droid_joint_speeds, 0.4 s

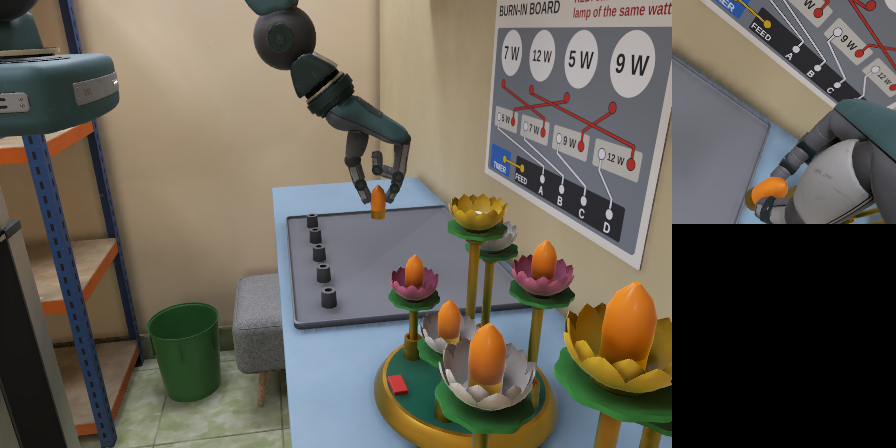R joints 12 37 129 -24 0, 522 -79 977, 1 0 -100, 98 -21 1, 8, tips 15 29 124, 16 60 125, 7 44 64. Torso joints 790. Base. Camera 371 -736 1193, 13 92 -36, 99 -15 -3

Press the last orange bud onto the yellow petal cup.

[0.35, -0.24, -0.26, 0.51, 0.00, 1.00, 0.000, 0.000, 0.000, 0.000, 0.000, 0.000, 0.000, 0.000, 0.000, 0.000, 0.000, 0.000, 0.000]
